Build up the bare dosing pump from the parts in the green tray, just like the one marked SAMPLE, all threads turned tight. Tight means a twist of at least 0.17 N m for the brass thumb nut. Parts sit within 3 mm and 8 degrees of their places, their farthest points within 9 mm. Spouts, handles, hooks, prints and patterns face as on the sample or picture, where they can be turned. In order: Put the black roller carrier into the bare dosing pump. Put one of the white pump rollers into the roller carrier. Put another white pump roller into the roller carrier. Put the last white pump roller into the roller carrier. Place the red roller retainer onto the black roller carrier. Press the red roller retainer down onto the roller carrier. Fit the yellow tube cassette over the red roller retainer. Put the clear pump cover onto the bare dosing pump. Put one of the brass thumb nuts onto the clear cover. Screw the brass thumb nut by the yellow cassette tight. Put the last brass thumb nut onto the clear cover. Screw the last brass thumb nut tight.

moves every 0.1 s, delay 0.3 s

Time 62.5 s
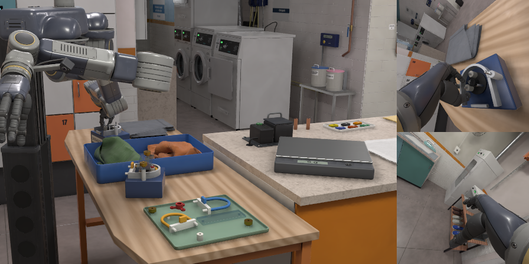C515 R410573495500594466513466407096t515488623i521606624m504606625r487607622l472604602e474549558 L393653846478597514446500416017t515475624i515430626m506456570r490459564l478461558e419607750

L557479477503508495500
L559484476504508494500m500500501
L558488474505508493500
L557490472507509491500
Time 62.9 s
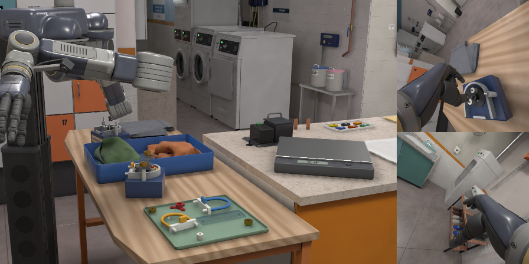C515 R410573495500594466513466407096t515488623i521606624m504606625r487607622l472604602e474549558 L410637840483597517439503420017t515475624i515430626m506456573r490460566l478461559e425610745

L556492470508510490500
L555493469509510490500
L554494467510510490500
L554495466510510489500
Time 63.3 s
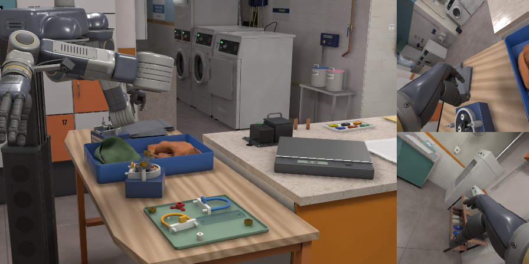C515 R410573495500594466513466407096t515488623i521606624m504606625r487607622l472604602e474549558 L436631829495596526431516430017t515475624i515430626m507456574r490460566l478461559e429616731

L553496464510510488500
L551498462509510488500
L549498460506510489500
L548498459504510490500
